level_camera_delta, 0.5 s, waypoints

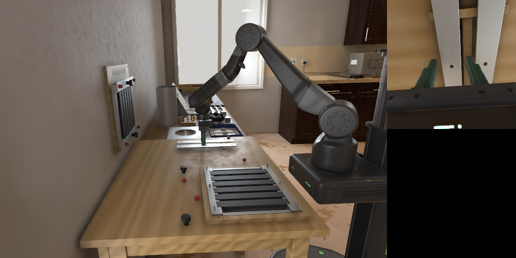R 39 424 1187, 0 100 0, -2 0 100, 50. Base. Camera 464, -1 29 96, 100 3 0

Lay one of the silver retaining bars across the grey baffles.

R501516500 B500500500
